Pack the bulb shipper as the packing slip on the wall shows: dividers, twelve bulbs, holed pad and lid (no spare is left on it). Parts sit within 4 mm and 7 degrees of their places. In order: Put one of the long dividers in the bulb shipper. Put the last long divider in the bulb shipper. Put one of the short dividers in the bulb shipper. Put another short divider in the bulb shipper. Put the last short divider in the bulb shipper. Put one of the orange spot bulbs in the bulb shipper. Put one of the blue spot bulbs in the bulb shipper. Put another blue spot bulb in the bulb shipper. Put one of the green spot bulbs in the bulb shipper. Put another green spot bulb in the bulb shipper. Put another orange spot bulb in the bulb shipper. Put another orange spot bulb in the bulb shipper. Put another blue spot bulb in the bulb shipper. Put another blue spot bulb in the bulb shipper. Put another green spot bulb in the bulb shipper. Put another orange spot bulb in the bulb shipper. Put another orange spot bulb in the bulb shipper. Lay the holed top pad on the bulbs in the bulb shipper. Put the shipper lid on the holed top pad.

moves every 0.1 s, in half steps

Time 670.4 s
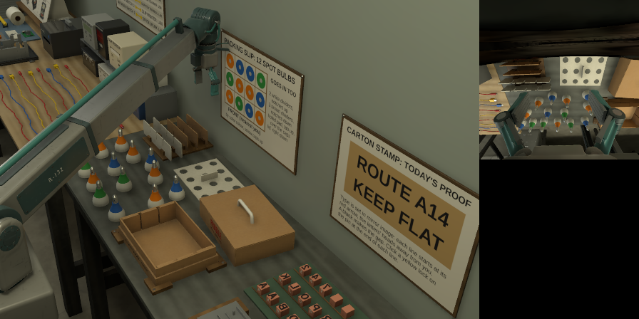C530 R471685680500600500553500415096e459634658

hold
B500503500
B500511500
B500523500
B500536500
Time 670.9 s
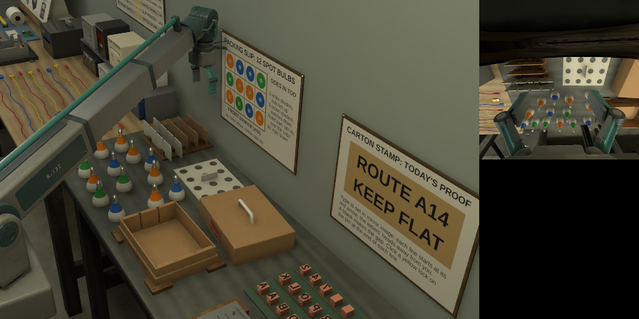C530 R468685684500600500552500415096e457634662

B500546500
B500555500
B500561500
B500566500
B499569501
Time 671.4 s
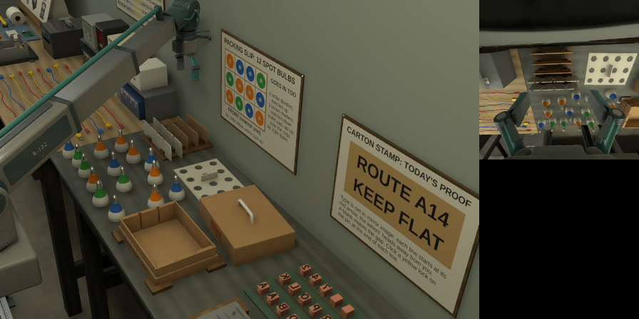C530 R452685711500600500553500415096e441634686

B499570501
B500568500
B501563500
B500557500
B499549500
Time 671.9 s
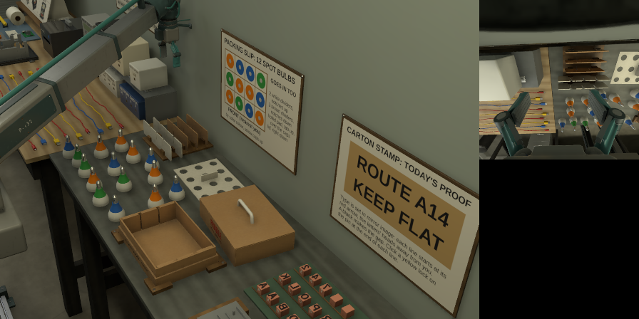C530 R434686739500600500553500415096e423634716

B500540500
B501529500
B500518500
hold
hold
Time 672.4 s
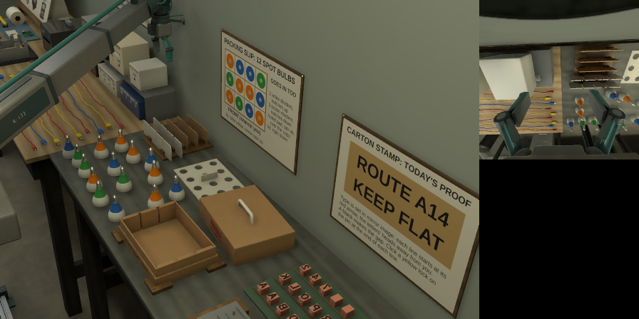C530 R428685748500600500553500415096e416634727

hold
hold
hold
hold
hold
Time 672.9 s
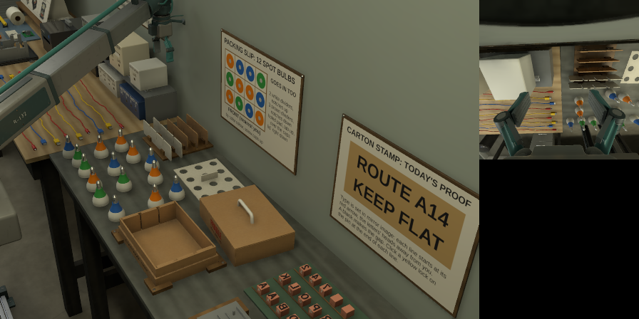C530 R428685748500600500553500415096e416634727

hold
R500506489500508500460
R499512477500518500460
R498522460500532500460
R496530448500542500460
R496534439500548500460
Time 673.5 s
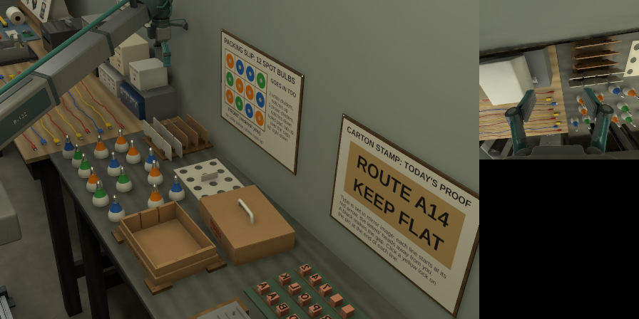C530 R428688743500600500541500409074e416637722

R496536436500550500460
R496536436500552500468
R496538436500552500500
R494538435500552500500
R494536435500552500500
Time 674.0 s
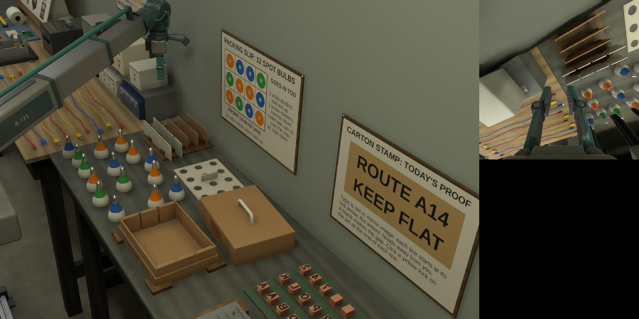C530 R427695731500600500507500400028e414643710

R496536434500552500500
R497536435500552500500
R497538435500552500500
R496538436500552500500
R496538436500552500500
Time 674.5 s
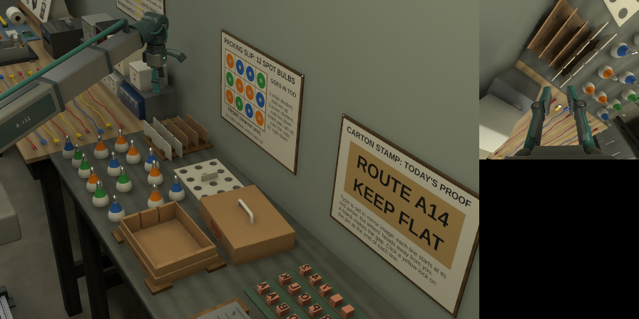C530 R426703718500600500472500404028e413650698

R496538436500552500500
R497540438500552500500
R495544441500552500500
R495548444500552500500
R495554449500552500500
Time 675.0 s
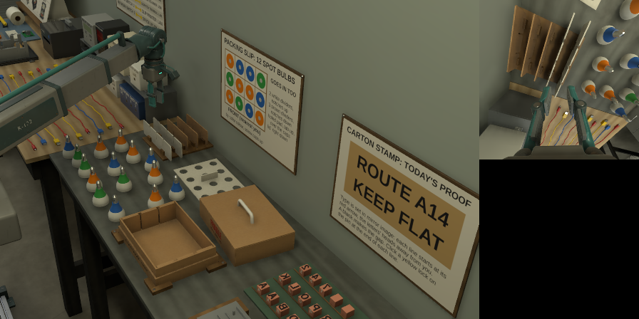C530 R425711706500600500441500420028e411657686

R498558458500552500500
R499562466500550500500
R499558475499544501500
R498548482500536500500
R498532490500524500500
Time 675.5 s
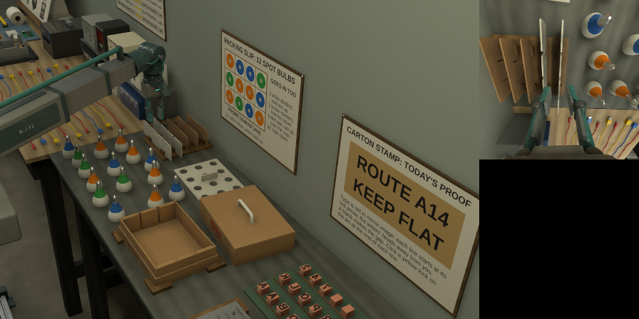C530 R425722700500600500418500442028e410667680

hold
hold
hold
hold
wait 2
R500512500
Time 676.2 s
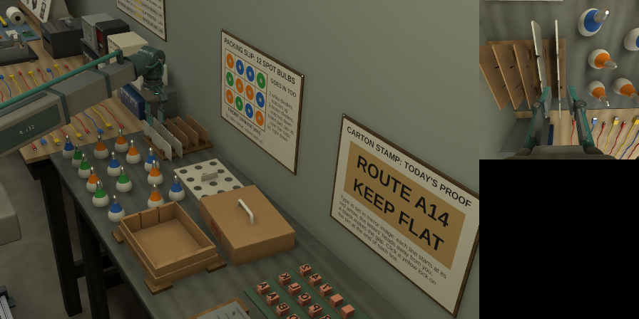C530 R425724699500600500415500447028e410669679

R503526500
R503550500
R503566500
R500566500
R500554500500502500472
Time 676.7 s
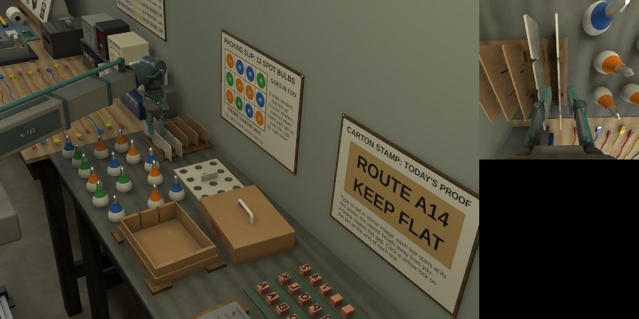C530 R425734699500600500415500447028e410676679

R500534500
R500518500
R500510500
hold
hold
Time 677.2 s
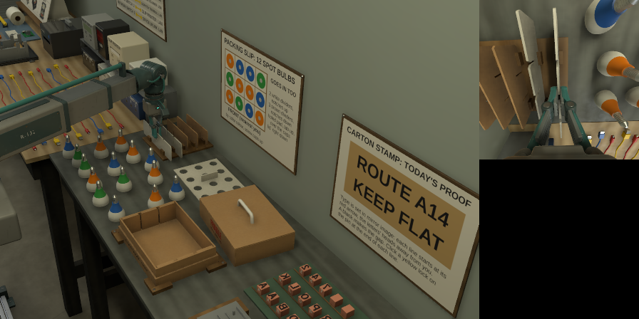C530 R425737699500600500415500448003e410680679

R500502500
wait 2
R500490500
R500474500
R500442500
R500414497
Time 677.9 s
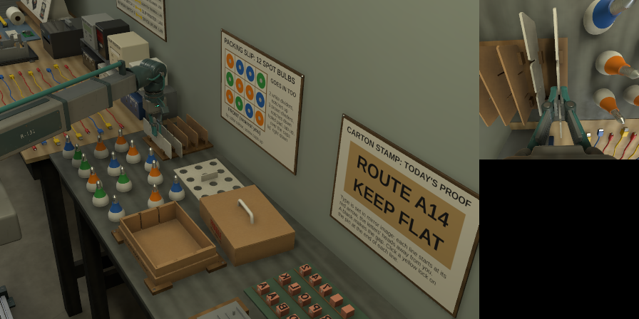C530 R425734699500600500415500448003e410677679

R502392486
R504384466
R510404430
R514434396
R517466369
